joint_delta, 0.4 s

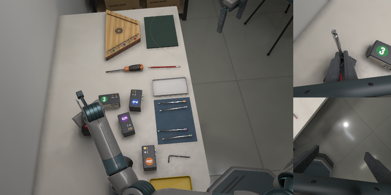R joints 98 38 -83 70 -88 103 -148, 721 -334 213, 0 0 -100, 0 -100 0, 128. L joints 62 41 -42 69 49 -73 -162, 855 458 74, 58 3 -82, 5 -100 1, 10. Torso joints 629. Camera 227 550 1126, 41 -30 -86, -64 -77 -4

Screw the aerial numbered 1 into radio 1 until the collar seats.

R501500500501500500501500 L500499497498502498495513
